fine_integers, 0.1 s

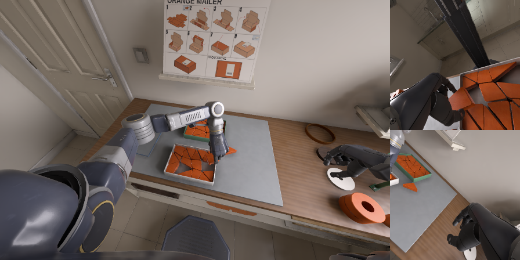R 382 -378 262, 0 1 -100, 98 17 0, 12, tips 15 27 125, 15 65 125, 7 44 74, -10 40 66, -22 39 60. L 425 -4 100, 1 -1 -100, 90 44 0, 26, tips 16 -17 124, 15 -71 125, 7 -44 63, -10 -43 56, -22 -42 51. Base. Head 13 50. Camera 108 16 669, 63 15 -77, 23 -97 0
38178,-37770,26249,-20179,-24042,-68,1199,1513,2749,12458,1495,6540,12512,668,4358,7442,-984,3980,6589,-2173,3870,5958,42465,-393,10001,16628,26549,-44,2621,1559,-1670,12400,1547,-7138,12546,663,-4443,6307,-1002,-4272,5577,-2196,-4200,5068,0,0,0,2271,8718

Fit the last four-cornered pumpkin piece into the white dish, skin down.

38174,-37768,26244,-20176,-24044,-73,1191,1510,2762,12458,1479,6521,12505,662,4367,7462,-989,3975,6583,-2153,3864,5959,41121,618,9870,18755,25156,-6,1087,1654,-2868,12203,1689,-5901,12266,662,-4445,6298,-1053,-4229,5653,-2139,-4152,5098,2,-4,-6,2269,8718
